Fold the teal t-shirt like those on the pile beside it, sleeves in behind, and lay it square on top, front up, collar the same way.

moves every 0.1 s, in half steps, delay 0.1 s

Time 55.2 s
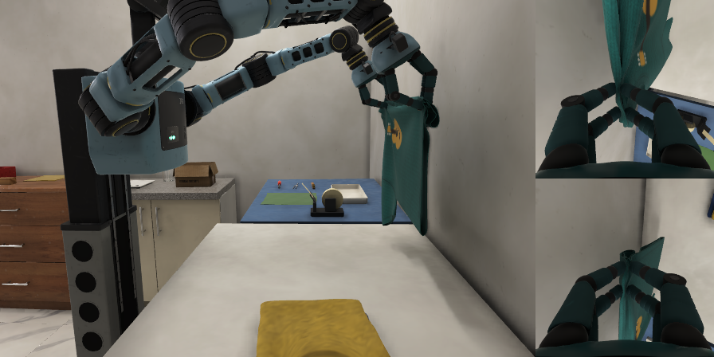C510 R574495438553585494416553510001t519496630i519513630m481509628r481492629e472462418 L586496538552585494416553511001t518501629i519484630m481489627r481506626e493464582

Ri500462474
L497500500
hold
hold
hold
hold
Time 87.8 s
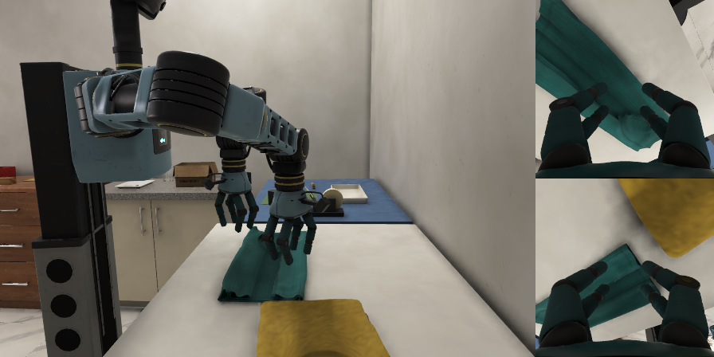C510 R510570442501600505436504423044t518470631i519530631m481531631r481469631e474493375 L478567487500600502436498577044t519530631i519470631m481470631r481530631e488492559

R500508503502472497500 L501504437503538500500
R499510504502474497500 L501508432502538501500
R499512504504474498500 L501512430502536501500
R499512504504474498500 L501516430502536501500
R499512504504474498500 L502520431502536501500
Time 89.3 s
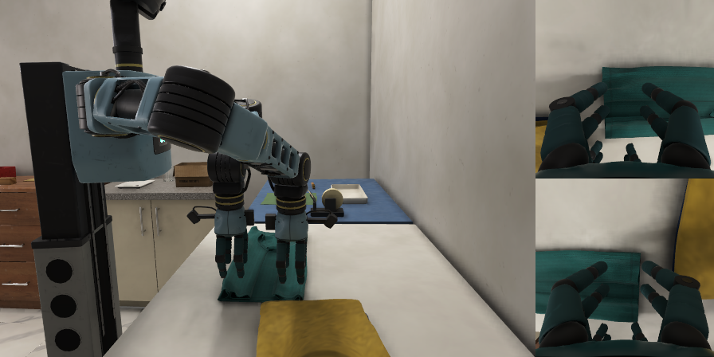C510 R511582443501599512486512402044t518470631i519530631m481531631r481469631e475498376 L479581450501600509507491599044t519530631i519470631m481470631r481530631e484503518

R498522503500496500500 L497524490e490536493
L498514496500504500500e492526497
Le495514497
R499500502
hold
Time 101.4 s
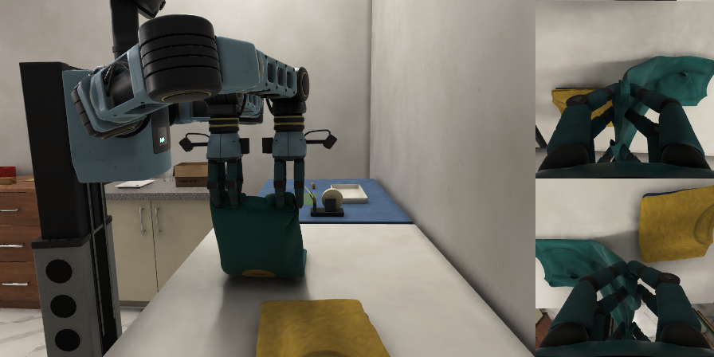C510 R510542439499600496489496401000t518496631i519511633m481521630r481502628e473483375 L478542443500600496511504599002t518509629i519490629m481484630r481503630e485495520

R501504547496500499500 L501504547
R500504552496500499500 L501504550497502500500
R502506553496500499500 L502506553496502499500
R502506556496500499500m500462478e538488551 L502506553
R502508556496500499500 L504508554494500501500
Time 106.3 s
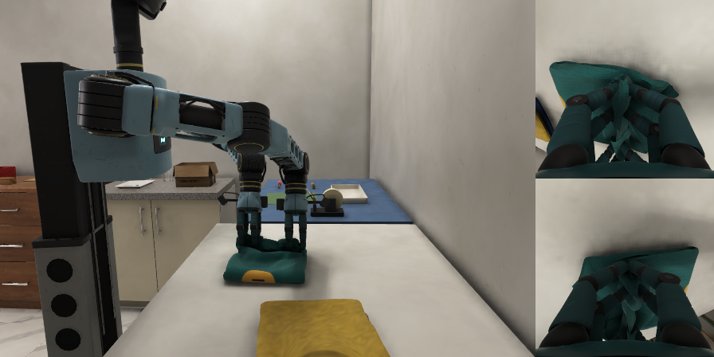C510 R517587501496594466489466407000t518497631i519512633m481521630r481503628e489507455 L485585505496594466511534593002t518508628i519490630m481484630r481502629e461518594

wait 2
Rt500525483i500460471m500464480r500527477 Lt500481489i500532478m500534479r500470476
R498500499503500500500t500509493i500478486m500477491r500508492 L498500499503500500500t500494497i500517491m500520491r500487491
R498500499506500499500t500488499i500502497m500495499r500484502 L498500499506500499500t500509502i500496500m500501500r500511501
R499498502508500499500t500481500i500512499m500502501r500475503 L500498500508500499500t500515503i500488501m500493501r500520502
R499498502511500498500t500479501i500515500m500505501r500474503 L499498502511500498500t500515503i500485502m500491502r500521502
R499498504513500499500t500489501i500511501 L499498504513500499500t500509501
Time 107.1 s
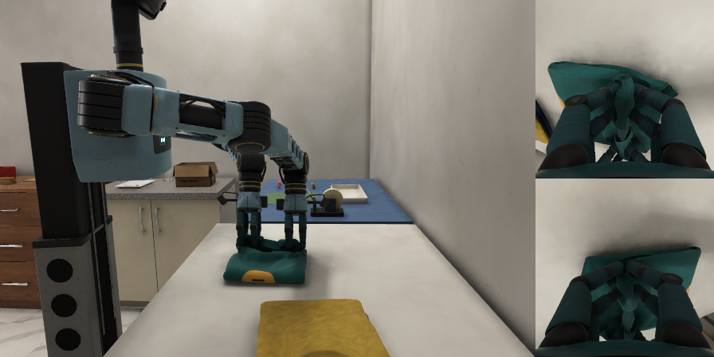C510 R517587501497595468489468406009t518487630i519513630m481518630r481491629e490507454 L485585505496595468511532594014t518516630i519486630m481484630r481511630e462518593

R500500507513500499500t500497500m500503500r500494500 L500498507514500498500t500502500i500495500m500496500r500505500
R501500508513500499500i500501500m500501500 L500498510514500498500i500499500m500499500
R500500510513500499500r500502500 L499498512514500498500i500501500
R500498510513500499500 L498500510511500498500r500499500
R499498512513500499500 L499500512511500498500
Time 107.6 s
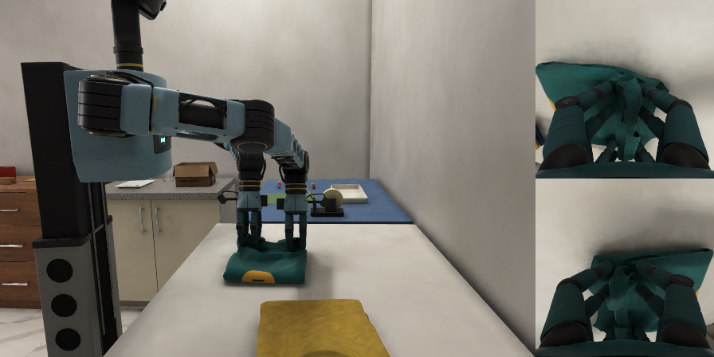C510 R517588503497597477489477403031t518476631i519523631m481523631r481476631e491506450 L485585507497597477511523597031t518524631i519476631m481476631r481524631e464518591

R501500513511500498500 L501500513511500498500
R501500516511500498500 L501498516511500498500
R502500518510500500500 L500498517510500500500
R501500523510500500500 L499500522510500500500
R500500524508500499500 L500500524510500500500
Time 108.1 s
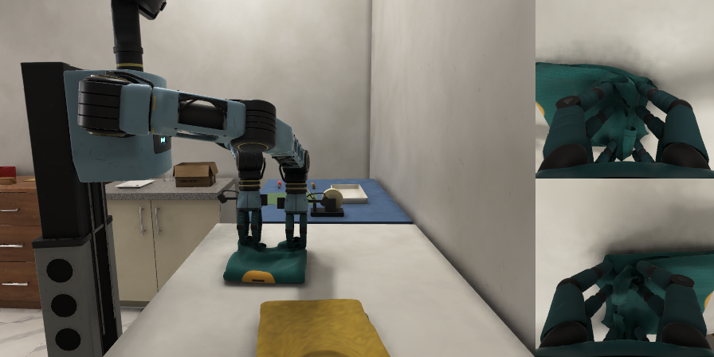C510 R518588507498599485489485402031t518476631i519523631m481523631r481476631e492506449 L486585511498599485512515598031t518524631i519477631m481477631r481523631e465517591

R500500527508500499500 L502500528508500499500
R501502530510500497500 L503500531508500499500
R501502530508500499500 L504500530508500499500
R499502529508500499500 L502500528508500499500
R501500523507500500500 L501500523
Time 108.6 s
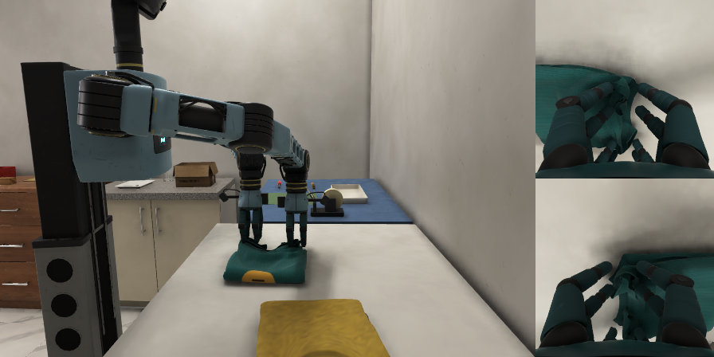C510 R519588513499600491489491401031t518476631i519523631m481523631r481476631e490507452 L487586517499600491512509599031t518524631i519477631m481477631r481523631e464515593

R500500517506500499500 L500500517506500499500
R500498510 L500500510
L499500504
hold
hold
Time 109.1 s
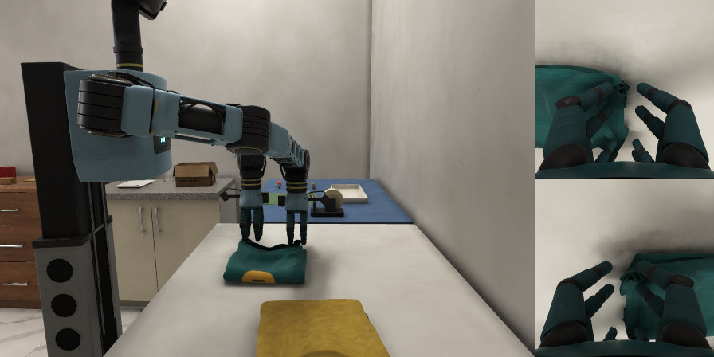C510 R519588517499600494489494401031t518476631i519523631m481523631r481476631e489508455 L487586521500600494512506599031t518524631i519477631m481477631r481523631e462515594

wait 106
R497488500503500500500t500496500i500504500m500504500r500496500 L499488502503500500500t500503500i500496500m500496500r500504500
R497476500t500486500i500515500m500515500r500485500 L498478503t500514500i500485500m500485500r500515500
R498460503506500499500m500514500r500486500 L499464504506500499500t500514500m500486500r500514500
R499448502508500499500 L498454503507500500500e511478498
R497440500508500499500 L498444499508500499500e516474494
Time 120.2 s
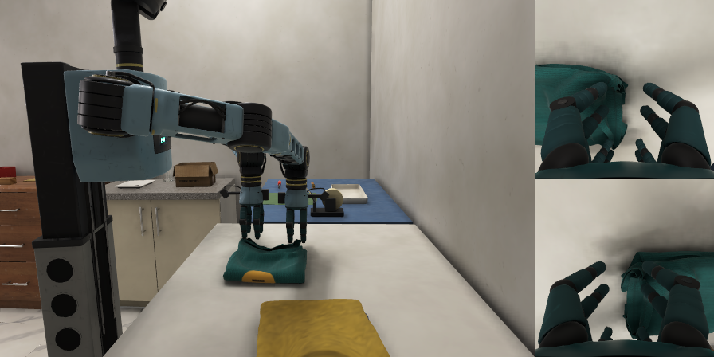C510 R519585518499600496489496401052t518465631i519533631m481534631r481466631e490506453 L487583522500600496512504599052t518534631i519467631m481466631r481534631e462513595

R498434496508500499500 L499438492507500500500
R496432485 L498436479
R495432472 L494438467
R494436457 L492444455
R494444447 L491450447
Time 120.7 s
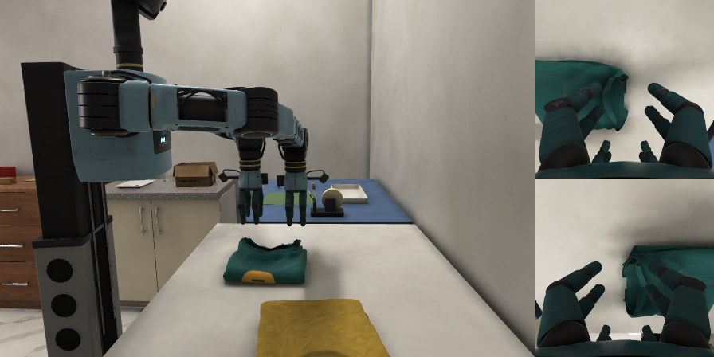C510 R519572517501600501489501401059t518462631i519538631m481538631r481462631e494499446 L487570520500600500512500599059t518538631i519462631m481462631r481538631e467509593

R493454441 L492460443
R489464439e510470441 L491468440
R490472434e507468439 L491476437
R490478431e505478437 L491480437
R491484433e502486435 L491484437
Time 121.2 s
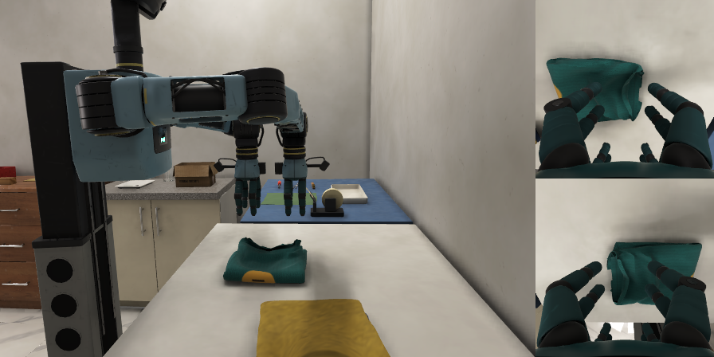C510 R517562505501600501489501401059t518462631i519538631m481538631r481462631e497491432 L485562508500600500512500599060t518538631i519462631m481462631r481538631e475507583

R491488437e498486440 L492488438
R492494445e497492449 L492494448
R493496458 L493496458
R494496474
R496498488 L496498488
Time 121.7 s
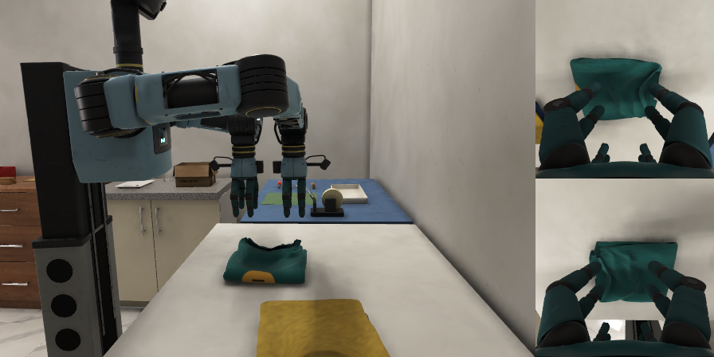C510 R516560492501600501489501401059t518462631i519538631m481538631r481462631e496488420 L484560496500600500512500599060t518538631i519462631m481462631r481538631e482508572

L497500498
hold
hold
hold
hold
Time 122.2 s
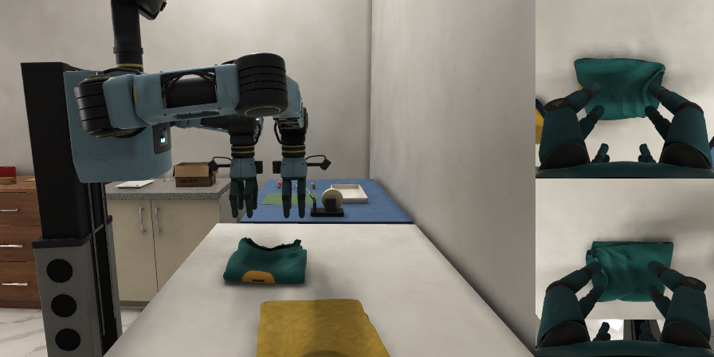C510 R516560491500600501489501401059t518462631i519538631m481538631r481462631e496488418 L484560495500600500512500599060t518538631i519462631m481462631r481538631e482508571

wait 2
R499500487 L503504507501500498500t500488500i500512500m500512500r500488500
R500502473 L508510513
R500504451503500500500 L516518519503500500500t500488500i500512500m500512500r500488500
R499504438504500501500 L522524525503500500500t500488500i500512500m500513500r500488500
R501506430506500499500 L526530528506500499500t500496500i500503500m500503500r500497500
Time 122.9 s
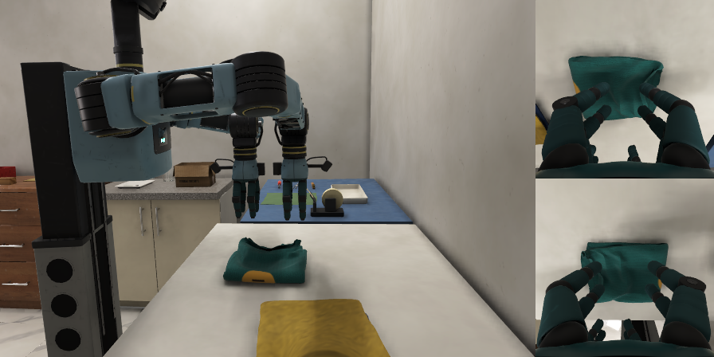C510 R516560486500600501489501401059t518462631i519538631m481538631r481462631e496488415 L486562497500600501512499599035t518525631i519474631m481474631r481526631e482509572

R501508425506500499500 L528534530t500492497i500513496m500514496r500487496
R498508430 L529538528504500498500t500495500i500505500m500506500r500495500
R495510438504502501500 L529540525504502498500m500504500
R492512445504500501500 L529540521t500496499i500507498m500507498r500493498
R492514453504500501500 L532540517503500500500t500485493i500524489m500523489r500476489
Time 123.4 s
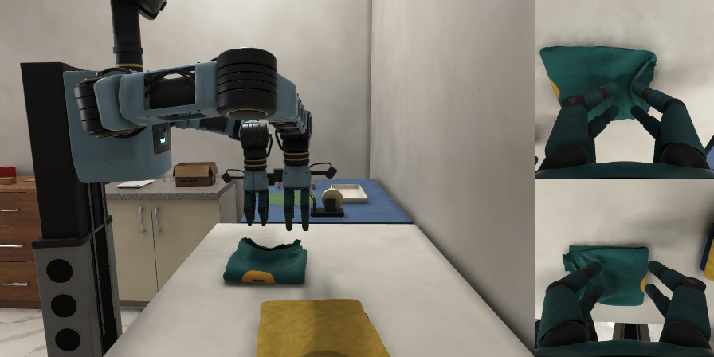C510 R516562471501600506488506401059t518462631i519538631m481538631r481462631e492489399 L492570503501600504512496599016t518516631i519483631m481484631r481517631e479510576

R491514457506500499500 L531542515t500501501i500500501m500499501r500500501
R491514464506500499500 L530544514503500500500i500493503m500492503r500507503e500506497
R492514470506500499500 L520542509
R493512478 L514542505t500503501
R494510484503500500500 L506540502501500498500
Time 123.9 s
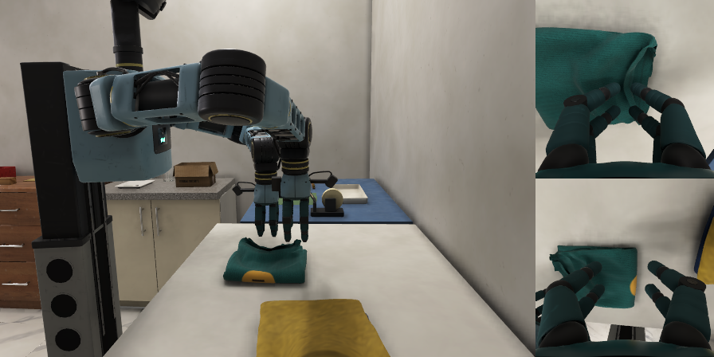C510 R515565463501600510488510401059t518462631i519538631m481538631r481462631e487491390 L498579506500600505512495599014t518516631i519486630m481485630r481514631e479512576

R495508489503500500500 L503538502
R495506494 L499534502
R493504495 L499530502
R494502498502500501500 L497524500
L499518502
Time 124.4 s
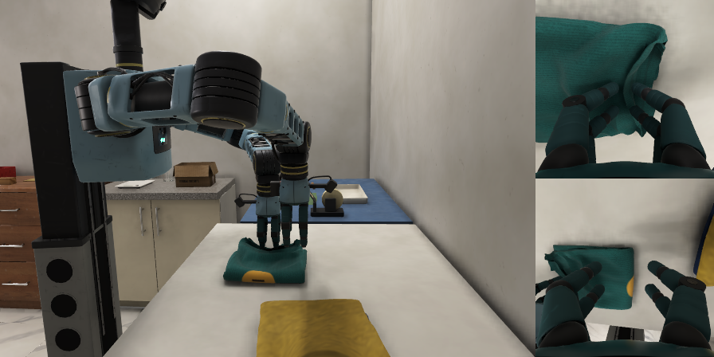C510 R514567461502599511488512401059t518462631i519538631m481538631r481462631e485492387 L499587506501600506512494599016t518516631i519484631m481484631r481515631e478516575

R496500499 L497510500
hold
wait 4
R499498502
R498498503
hold
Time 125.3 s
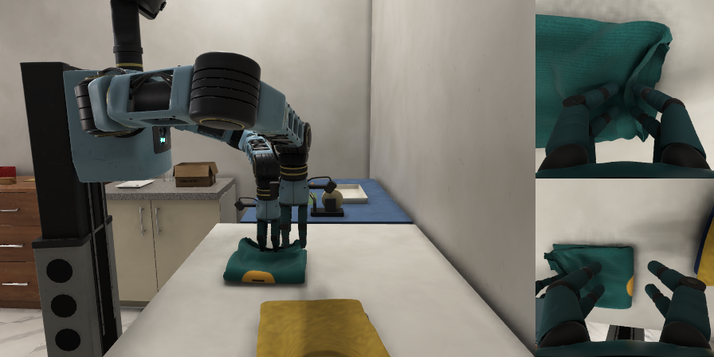C510 R514567461501599512488512401059t518462631i519538631m481538631r481462631e485492386 L499589506501600506512494599016t518516631i519484631m481484631r481515631e478517574

hold
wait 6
L499502502
hold
L497504500
hold
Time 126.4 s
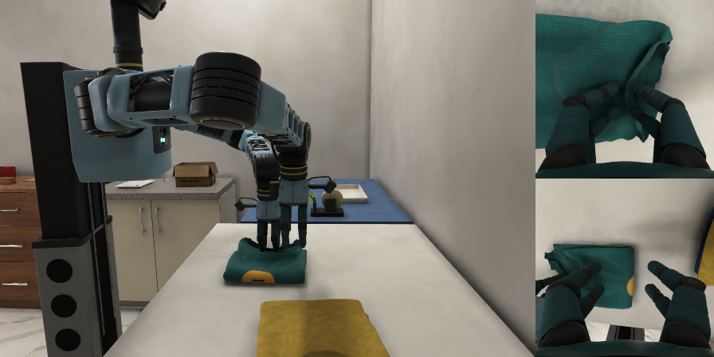C510 R514567461501599512488512401059t518462631i519538631m481538631r481462631e485492387 L499589506501600506512494599016t518516631i519484631m481484631r481515631e478517574

L498502499
L500502500
L499502502
L497502500
hold
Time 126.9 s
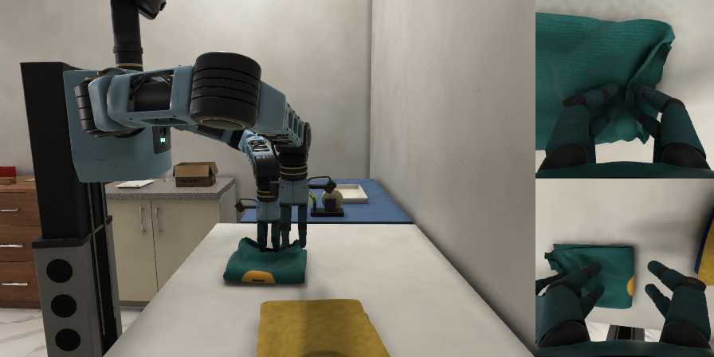C510 R514567461501599512488512401059t518462631i519538631m481538631r481462631e485492387 L499590506501600506512494599016t518516631i519484631m481484631r481515631e478517574

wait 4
L499500502t500494499i500504500m500504500r500496500
hold
Lt500495500i500504500m500504500r500496500
Lt500496500i500504500m500504500r500496500
Lt500496500i500504500m500504500r500496500
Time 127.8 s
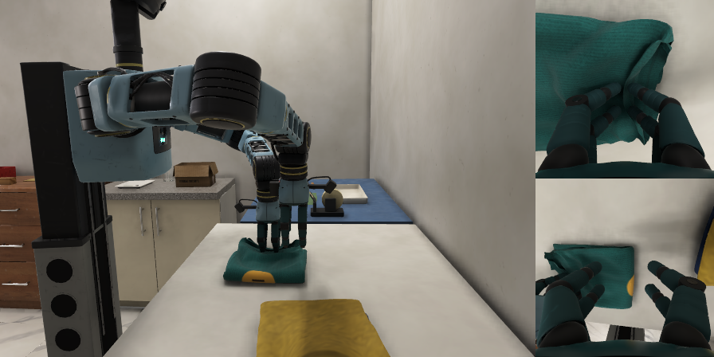C510 R514567461501599512488512401059t518462631i519538631m481538631r481462631e485492387 L499590506501600506512494599007t518511631i519488631m481488631r481512631e478517574

L497502500t500495500i500504500m500504500r500496500
Lt500496500i500504500m500504500r500496500
Lt500495500i500505500m500504500r500496500
L500500500497498500500t500494499m500504500r500496500
Lt500493499i500507499m500505500r500495500
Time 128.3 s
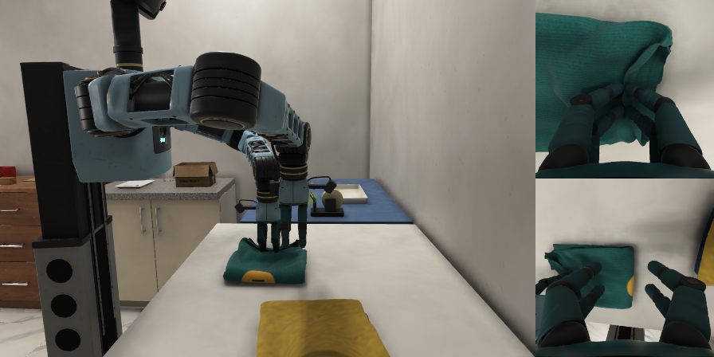C510 R514567461501599512488512401059t518462631i519538631m481538631r481462631e485492387 L499590506501600506512494599000t518507632i519491632m481492631r481507631e478517574

L499500502t500498499i500503499m500506500r500494500
L497500500500500500500m500507499r500493499
Lt500490495i500514493m500512494r500488494
Lt500479489i500529483m500527483r500473483
Lt500471481i500541470m500539469r500461469
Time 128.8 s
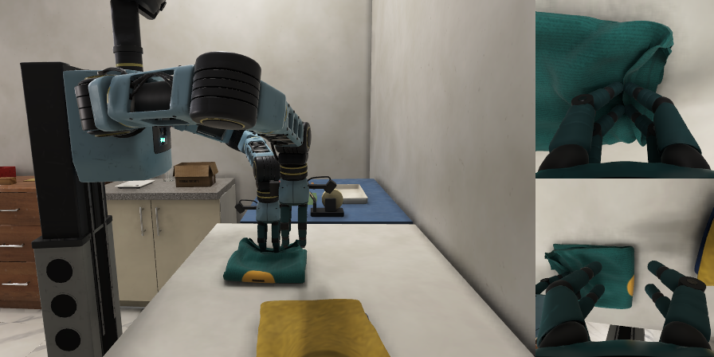C510 R514567461501599512488512401059t518462631i519538631m481538631r481462631e485492387 L499590506500600505511495599000t518506632i519490633m481493633r481507633e478518575

Lt500469478i500543465m500541465r500459464
Lr500461466
Lt500471480m500539467
Li500541467
hold
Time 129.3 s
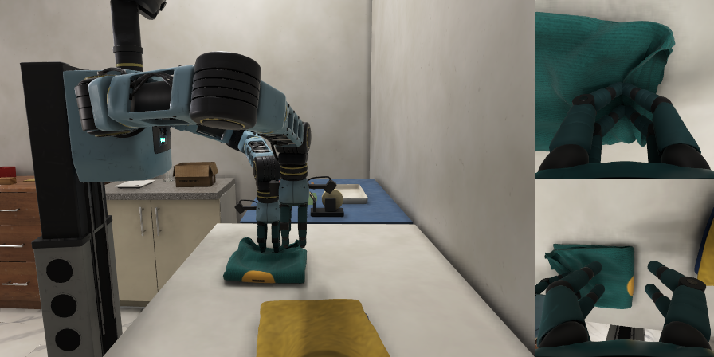C510 R514567461501599512488512401059t518462631i519538631m481538631r481462631e485492387 L499590506500600505511495599000t518502630i519493632m481495632r481504632e478518575

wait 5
L499500502
L499502502
hold
L497502500
L497502500
hold
hold
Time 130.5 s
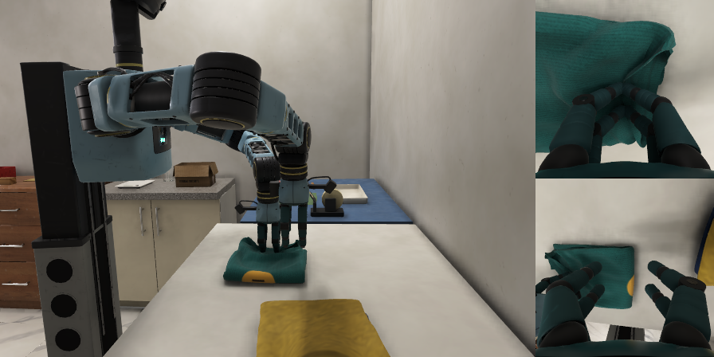C510 R514567461501599512488512401059t518462631i519538631m481538631r481462631e485492387 L499591506500600505511495599000t518502630i519493632m481495632r481504632e477518575

hold
Lt500475483i500539469m500537469r500463469
L499500502t500492493i500522485m500520485r500480485
L499500504t500519501i500490498m500488498r500513498
L500500507t500531502i500470500m500468500r500532500
L499500509t500527502i500469501m500468501r500532501
L499498509t500520500
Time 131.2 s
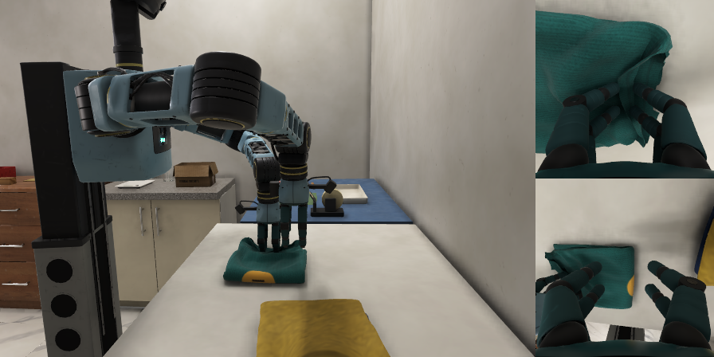C510 R514567461501599512488512401059t518462631i519538631m481538631r481462631e485492387 L499591507500600505511495599016t518518631i519485630m481486630r481515630e477518575

L499498509i500485499m500487499
L499498509i500490499m500492499
L500500507m500496500
L500500507m500500501
L500500507i500501501
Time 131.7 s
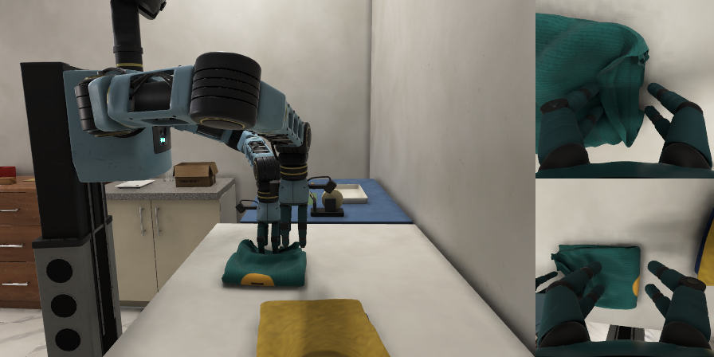C510 R514567461501599512488512401059t518462631i519538631m481538631r481462631e485492387 L499591509500600505512495599063t518538631i519459630m481460631r481538631e477517576

L499500509i500503501
L499500509m500501500
L499502509i500503500
L499502509i500503500
L499502509
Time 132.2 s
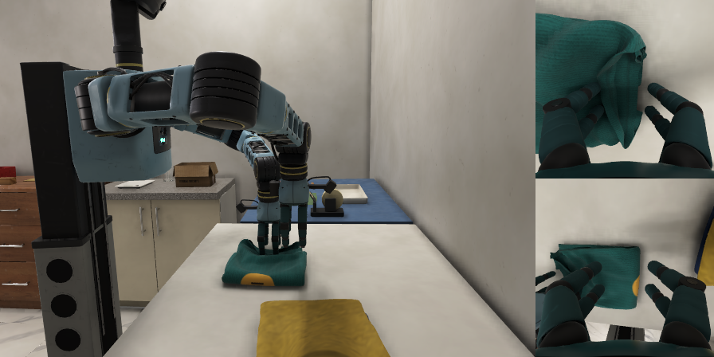C510 R514567461501599512488512401059t518462631i519538631m481538631r481462631e485492387 L500591510500600505511495599061t518538631i519461631m481462631r481538631e476517578

L499500509
L500500510i500502500
L500500510
L500502510i500502500
L499502509
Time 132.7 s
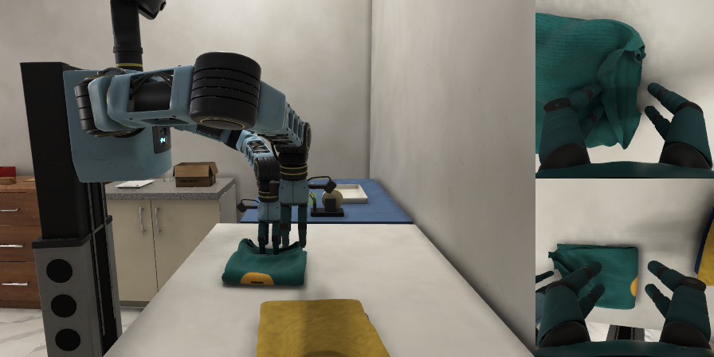C510 R514567461501599512488512401059t518462631i519538631m481538631r481462631e485492387 L500591512500600505511495599060t518538631i519462631m481462631r481538631e475517579

L499502509
hold
L499500504
Lm500501499
hold
hold
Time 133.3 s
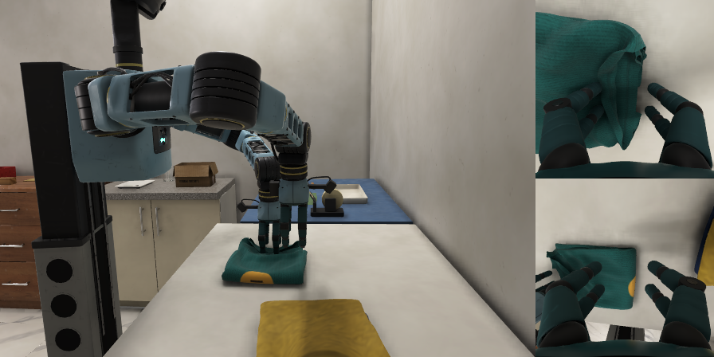C510 R514567461501599512488512401059t518462631i519538631m481538631r481462631e485492387 L500592513500600505511495599059t518538631i519462631m481462631r481538631e474517580

hold
R498506503
R495514507 Lm500500501
R493524510498500499500
R491532513
R490540515497500498500e514510522
R490546515
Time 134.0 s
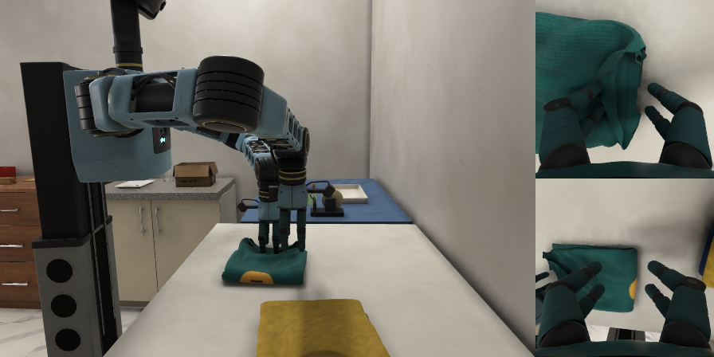C510 R513570462501599512488512401059t518462631i519538631m481538631r481462631e486493388 L500592513500600505511495599059t518538631i519462631m481462631r481538631e474517580

R492550511496500499500
R494550508
R495552504
R496550502
R496548502
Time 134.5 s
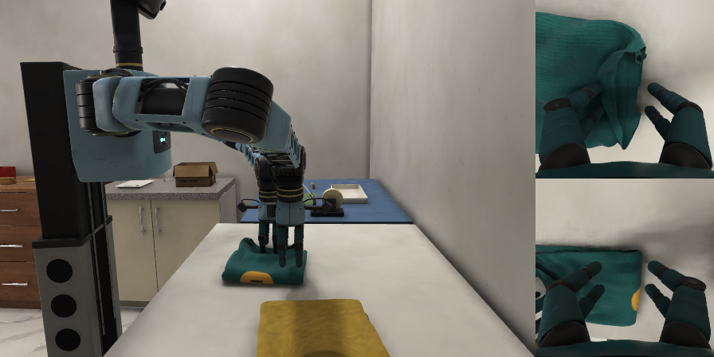C510 R512581465501600509488509401059t518462631i519538631m481538631r481462631e489497393 L500592513500600505511495599059t518538631i519462631m481462631r481538631e474517580

R497544500
R500536500 Lm500500499
R498526499
R500516500
hold
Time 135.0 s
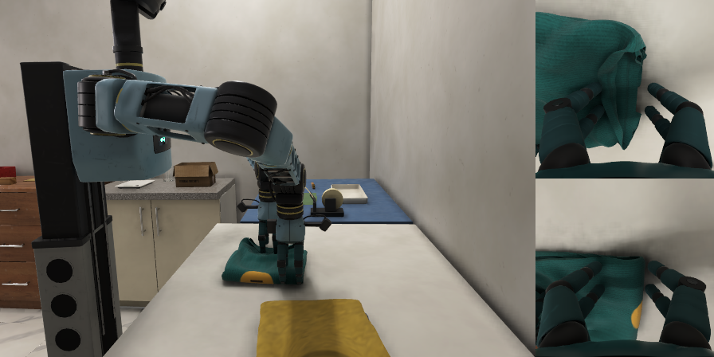C510 R512590465501600509488509401059t518462631i519538631m481538631r481462631e489502395 L500592513500600505511495599059t518538631i519462631m481462631r481538631e474517580

R497502500
Lm500500501
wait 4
Li500501500
hold
hold
R499502502
hold
R499504502
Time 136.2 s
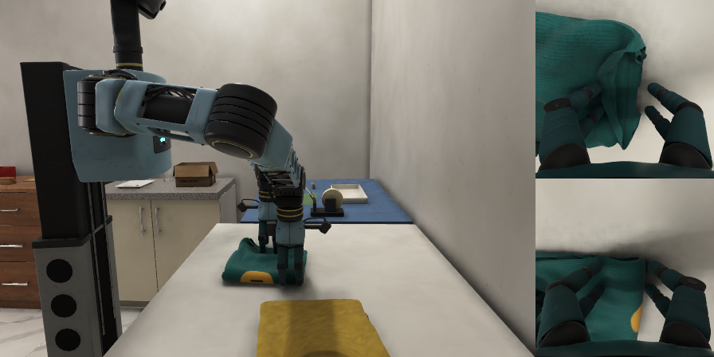C510 R512591465501600509488509401059t518462631i519538631m481538631r481462631e489502395 L500592513500600505511495599059t518538631i519462631m481462631r481538631e474517580

hold
R498504499 Lm500500499
hold
Rt501499500
hold
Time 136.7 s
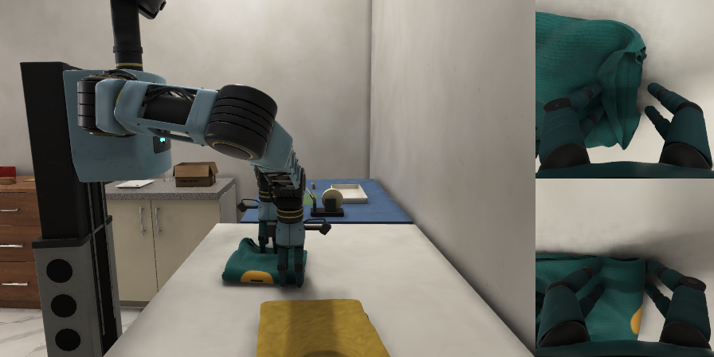C510 R512592465501600509488509401059t518462631i519538631m481538631r481462631e489503395 L500592513500600505511495599059t518538631i519462631m481462631r481538631e474517580

hold
R499502502 Lm500500501
Rt500500501
hold
hold
Rt499500500
Rr500499501
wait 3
Rr500499500
hold
L498500503
L499498504503500500500m500500499
L498498506
L499498509
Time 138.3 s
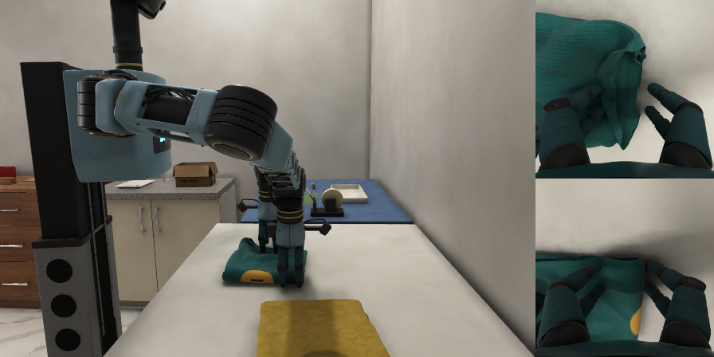C510 R512592465501600510488510401060t518462631i519538631m481538631r481462631e489503395 L500591514500600505511495599059t518538631i519462631m481462631r481538631e474517580

L499498512504500498500
Rt501500499 L500498514
Rr500499499 L500498514m500500501
L500498517
L502498518
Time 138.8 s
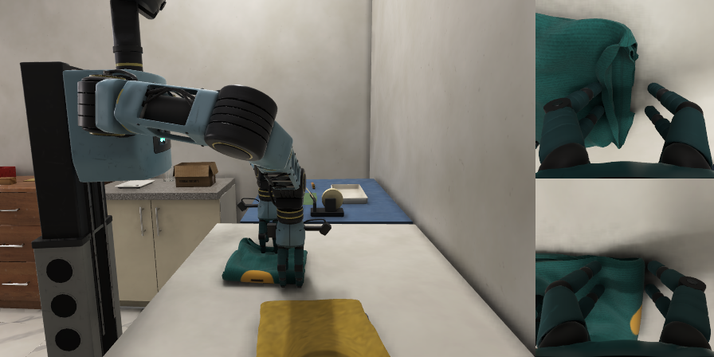C510 R512592465501600510488510401060t519462631i519538631m481538631r481462631e489503395 L500591516501600507511493599059t518538631i519462631m481462631r481538631e474516581

Rr500499500 L502498521
L501498523
Rt499500501 L501498523i500499500
L502500526
Rr500499501 L502500526
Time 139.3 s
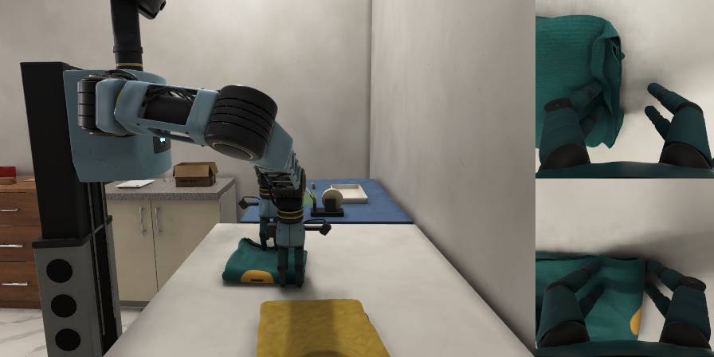C510 R512592465501600509488510401060t519462631i519538631m481538631r481462630e489503395 L501591521501600507511493599059t518538631i519462631m481462631r481538631e472515584

L502500526
L502498526
L503496527
L502496528497500500500
L502496528i500501500
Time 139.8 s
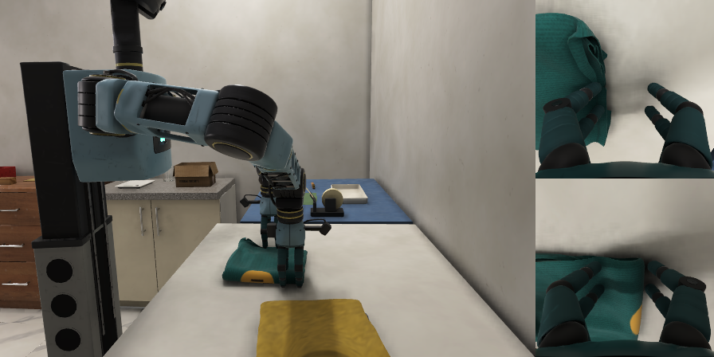C510 R512592465501600509488510401060t518462631i519538631m481538631r481462631e489503395 L502591527501600507511493599060t518538631i519461631m481462631r481538631e469514588

L500494524
Rt501500500 L498490516
Rr500499500 L497480508
R498500499r500499500 L494466501
Rr500499500 L490454498
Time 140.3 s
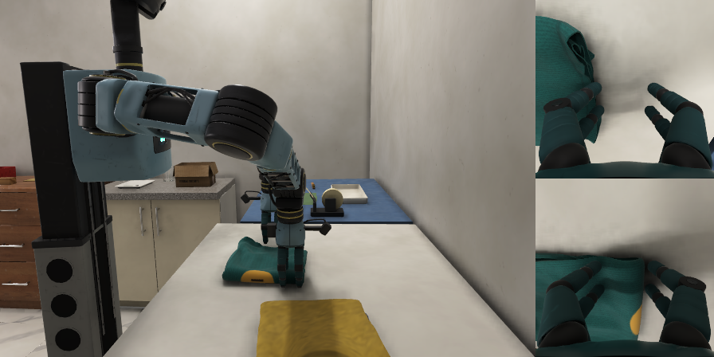C510 R512592465501600509488510401060t519462631i519538631m481538631r481462631e489503395 L502589531501600506511494599060t518538631i519462631m481462631r481538631e466512592

Rr500499500 L487446494
Rr500501500 L485442487
Rr500501500 L483444476
Rt499500500 L478448465
L476454454e527484480
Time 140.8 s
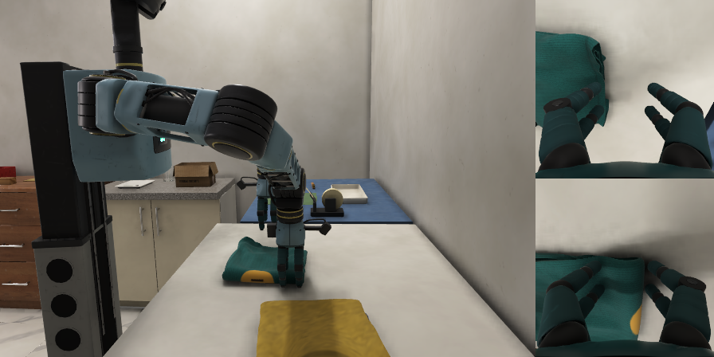C510 R512592465501600509488510401060t519462631i519538631m481538631r481462631e489503395 L499577528501600506511494599060t518538631i519462631m481462631r481538631e466509593

Rr500499500 L477460452
L481468457
L486478468
hold
hold
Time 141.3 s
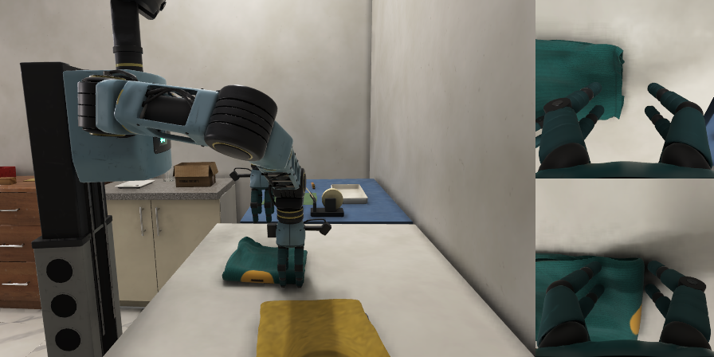C510 R512592465501600509488510401060t518462631i519538631m481538631r481462631e489503395 L495570519501600506511494599060t518538631i519462631m481462631r481538631e471507589

Rr500501500
hold
Rt501501499
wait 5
Rt499500501
hold
hold
hold
hold
Rr500500501
hold
hold
Rt501500500
hold
L497500498
Rr500500499 L494498488
L489498478
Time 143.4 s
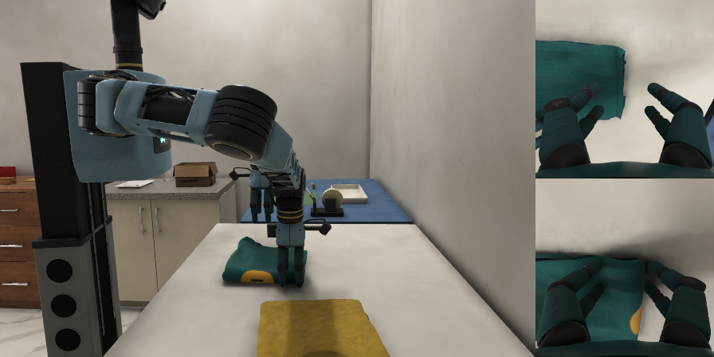C510 R512592465501600509488510401059t519462631i519538631m481538631r481462632e489503395 L495570519501600506511494599060t518538631i519462631m481462631r481538631e472507588

Rt500499500 L484498460
L479500446
L474500433
Rt499500500 L471502426
L472502422
